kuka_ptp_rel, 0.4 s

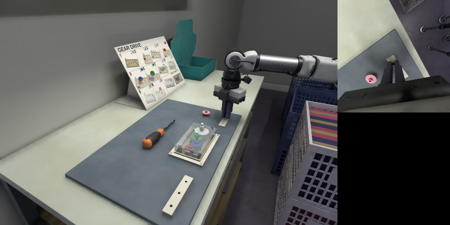R joints 95 92 -85 114 -86 94 -53, 595 -278 33, 0 -1 -100, -95 31 0, 8. Torso joints 554. Camera 422 442 418, 46 -75 -47, -85 -52 0

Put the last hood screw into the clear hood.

PTP_REL {A1 -1.10, A2 2.02, A3 3.27, A4 0.45, A5 3.23, A6 2.05, A7 -4.84}
GRIP(0.5)
